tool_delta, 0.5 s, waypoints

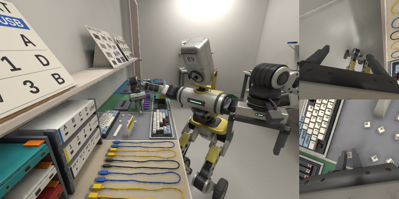R -77 399 871, 20 90 -38, -88 0 -47, 17. L 304 286 355, 0 100 0, -82 0 57, 110. Base. Camera 1239, -1 35 94, 100 4 0

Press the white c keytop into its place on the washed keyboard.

R579490497469497567497 L500500500 B500500500
